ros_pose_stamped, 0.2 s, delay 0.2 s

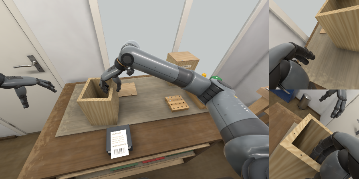R 518 53 226, 0 0 -100, 10 99 0, 40, tips 17 18 123, 26 75 125, 6 75 125, -15 75 121. L 513 391 227, 1 0 -100, -79 62 -1, 96, tips 17 13 122, 29 -106 123, 6 -107 125, -18 -107 121. Base. Head -8 43. Camera 132 -12 574, 73 -10 -68, -14 -99 0
right_pose: {position: {x: 0.5178, y: 0.0529, z: 0.2256}, orientation: {x: 0.051, y: 0.999, z: -0.002, w: 0.002}}
right_gripper: {position: 0.0405}
right_thumb: {thumb_x: 0.0165, thumb_y: 0.0181, thumb_z: 0.1232}
right_index: {index_x: 0.0261, index_y: 0.0749, index_z: 0.1247}
right_middle: {middle_x: 0.0056, middle_y: 0.0753, middle_z: 0.1246}
right_ring: {ring_x: -0.0151, ring_y: 0.0753, ring_z: 0.1208}
left_pose: {position: {x: 0.5129, y: 0.3913, z: 0.2270}, orientation: {x: -0.438, y: 0.899, z: -0.002, w: 0.003}}
left_gripper: {position: 0.0960}
left_thumb: {thumb_x: 0.0172, thumb_y: 0.0127, thumb_z: 0.1219}
left_index: {index_x: 0.0291, index_y: -0.1059, index_z: 0.1231}
left_middle: {middle_x: 0.0056, middle_y: -0.1073, middle_z: 0.1246}
left_ring: {ring_x: -0.0180, ring_y: -0.1072, ring_z: 0.1209}
base: {forward: 0.0000, left: 0.0000, turn_left: 0.000}
head: {pan: -0.137, tilt: 0.749}

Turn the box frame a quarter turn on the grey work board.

right_pose: {position: {x: 0.5170, y: 0.0533, z: 0.2096}, orientation: {x: 0.050, y: 0.999, z: -0.003, w: 0.002}}
right_gripper: {position: 0.0402}
right_thumb: {thumb_x: 0.0164, thumb_y: 0.0181, thumb_z: 0.1232}
right_index: {index_x: 0.0259, index_y: 0.0750, index_z: 0.1247}
right_middle: {middle_x: 0.0056, middle_y: 0.0745, middle_z: 0.1246}
right_ring: {ring_x: -0.0153, ring_y: 0.0748, ring_z: 0.1208}
left_pose: {position: {x: 0.5133, y: 0.3920, z: 0.2264}, orientation: {x: -0.438, y: 0.899, z: -0.003, w: 0.003}}
left_thumb: {thumb_x: 0.0169, thumb_y: 0.0123, thumb_z: 0.1224}
left_index: {index_x: 0.0292, index_y: -0.1061, index_z: 0.1237}
left_middle: {middle_x: 0.0056, middle_y: -0.1071, middle_z: 0.1252}
left_ring: {ring_x: -0.0182, ring_y: -0.1065, ring_z: 0.1211}
